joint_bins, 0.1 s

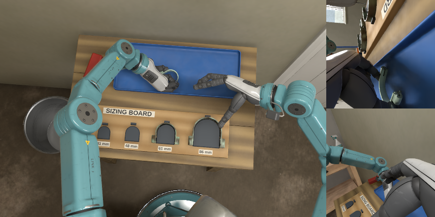R joints 58 30 -36 110 90 -67 40, 449 -7 262, -46 68 -57, 81 58 5, 96, tips 15 -12 123, 21 106 124, 4 106 125. L joints 95 19 -133 47 2 63 12, 592 104 18, 41 -50 -77, 77 63 0, 31, tips 15 -14 124, 16 -75 125, 6 -44 72. Torso joints 265. Base. Camera 213 87 1221, 22 3 -98, 9 -100 -1

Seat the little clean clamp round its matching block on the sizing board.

128 128 128 128 128 128 128 255 128 128 128 128 128 128 128 128 128 128 128 128 128 128 128 128 42 128 128 128 128 128 128 128 128 127 128 128 128 128
